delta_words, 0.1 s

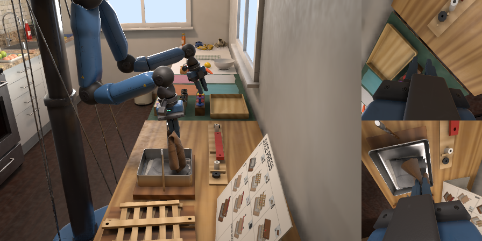R -32 520 1077, 16 99 0, 99 -16 -3, 7. L 106 537 1650, 34 94 -1, -83 29 -47, 23. Base. Camera 709, -1 40 92, 100 3 0

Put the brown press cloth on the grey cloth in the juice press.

R left 1 down 11 tipleft 1 L right 0 B500500500
